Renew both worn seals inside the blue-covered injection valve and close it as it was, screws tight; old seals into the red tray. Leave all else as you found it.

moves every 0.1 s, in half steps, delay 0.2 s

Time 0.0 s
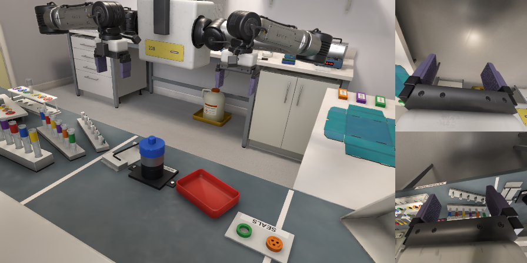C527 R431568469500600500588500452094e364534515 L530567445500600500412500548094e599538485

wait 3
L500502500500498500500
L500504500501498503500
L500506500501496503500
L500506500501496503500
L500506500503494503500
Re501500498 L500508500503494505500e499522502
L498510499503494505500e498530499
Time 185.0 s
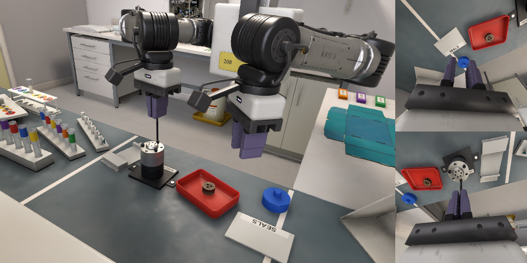C527 R479568392500600500415500552003e453530470 L524564350500600500471500596024e589531397

R500504500
R500508500
R500510500500500500500
hold
hold
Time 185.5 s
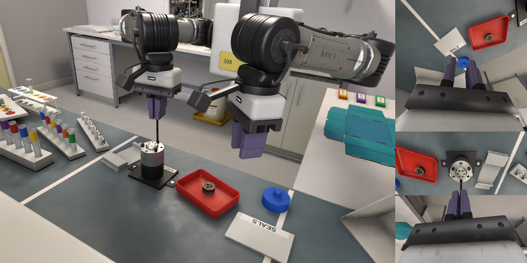C527 R479569392500600500405500531003e453530470 L524564350500600500471500596024e589531397

hold
R500500500500524500500
R500500500500554500500
R500500500500582500500e499496502
R500500500500600500500
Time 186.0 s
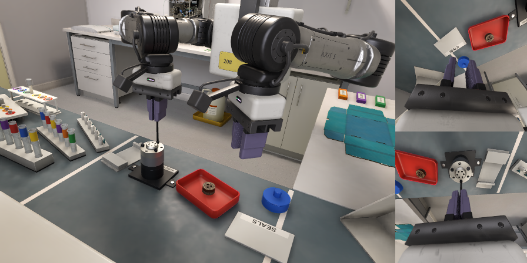C527 R479570392500600500409500542003e453530470 L524564350500600500471500596024e589531397

R500500500500610500500
R500500500500612500500e499496502
R500500500500612500500
R500500500500612500500
R500500500500614500500e499494502
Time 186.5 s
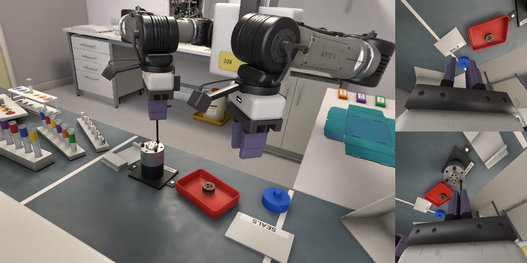C527 R479570392500600500479500598003e453530470 L524564350500600500471500596024e589531397

R500500500500614500500
R500500500501614498500
R500500500501612498500e503494499
R500500500500612500500
R500500500500612500500
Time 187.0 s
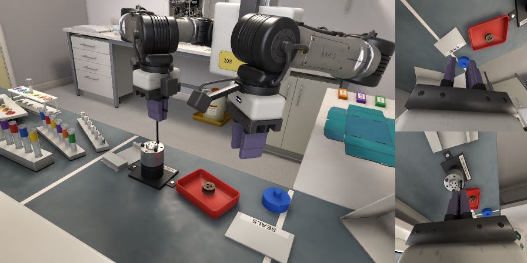C527 R479570392500600500573500569003e453529470 L523565350500600500471500596024e589530397

R500500500500614500500
R500500500500614500500e499494502
R500500500500612500500
R500500500500612500500
R500500500500614500500e502492501
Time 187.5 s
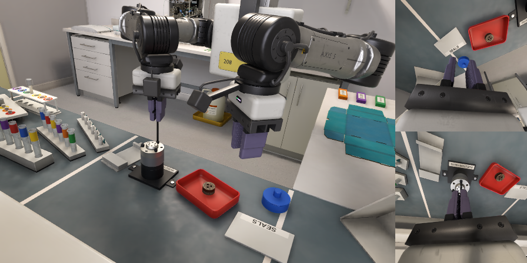C527 R479570392500600500597500474003e453528470 L523564350500600500471500596024e589531397

R500500500500614500500
R500500500500612500500
R500500500500612500500e499494502
R500500500500612500500
R500500500500614500500
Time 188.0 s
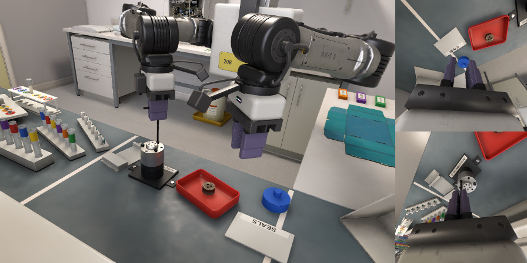C527 R479570392500600500529500404003e453526470 L524564350500600500471500596024e589531397

R500500500500614500500e501490503
R500500500500610500500
R500500500500592500500
R500500500500568500500
R500496500500526500500
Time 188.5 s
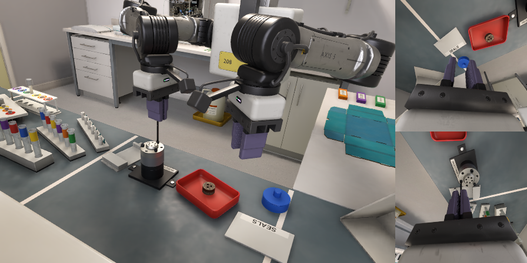C527 R479570392500600500435500424003e454524470 L523565350500600500471500596024e589531397

R500494500500490500500
R500492500500482500500
R500494500500488500500
R500496500500476500500
R500498500500450500500e499498502
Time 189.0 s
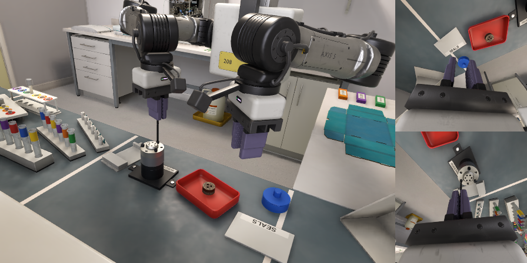C527 R479569392500600500426500433003e454524470 L524564350500600500471500596024e589531397

R500500500500422500500
R500500500500402500500
R500500500500392500500e500502500
R500500500500390500500
R500498500500390500500
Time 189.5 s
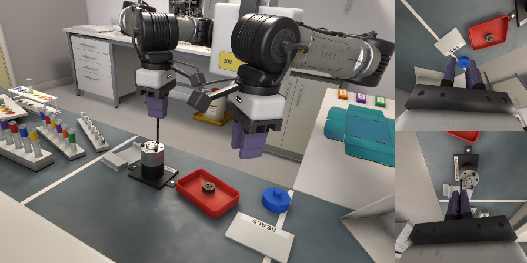C527 R479569392500600500479500402003e453525470 L523564350500600500471500596024e589530397

R500502500500392500500
R500500500500390500500e500502500
R500500500500390500500
R500498500500390500500
R500500500500390500500
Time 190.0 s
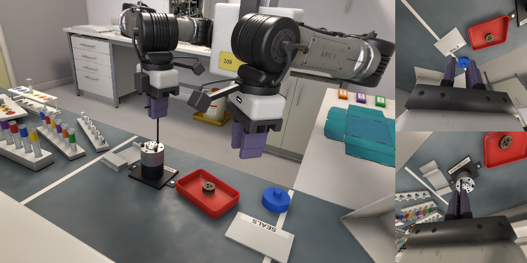C527 R479569392500600500571500429003e453526470 L524565350500600500471500596024e589531397

R500500500500390500500e500502500
R500502500500390500500
R500500500500390500500
R500500500500390500500e501502498
R500498500500390500500
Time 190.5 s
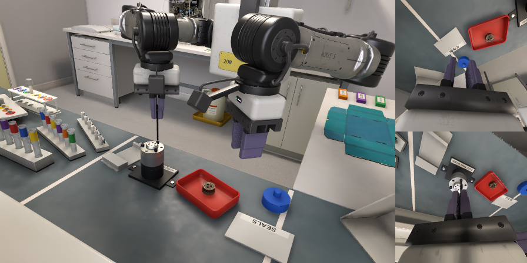C527 R479569392500600500598500521003e453527470 L524564350500600500471500596024e589531397

R500498500500388500500
R500502500500390500500e500502500
R500500500498390499500
R500500500498390499500
R500500500500390500500
